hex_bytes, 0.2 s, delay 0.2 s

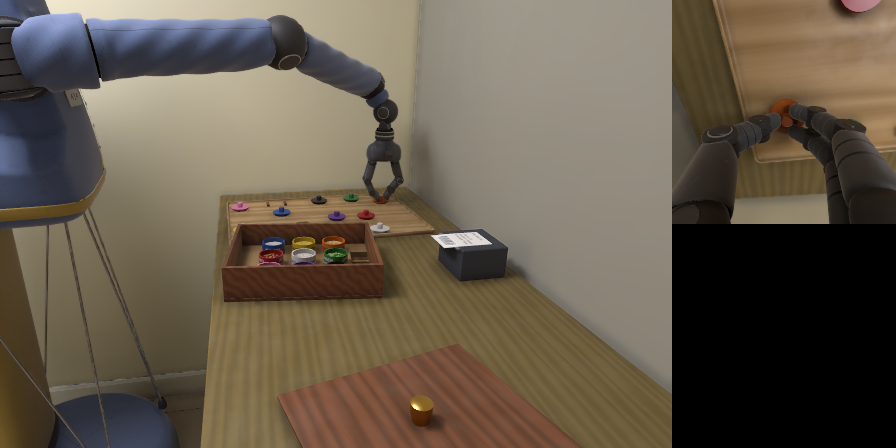R 155 439 1514, 0 100 0, -100 0 -5, 9, tips 0 -15 176, 15 16 178, -15 16 178. Base. Camera 475, 0 34 94, 100 -1 0

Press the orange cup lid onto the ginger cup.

8017FE804800800800FFF8008287EC8007E87F08007E77F3800800800
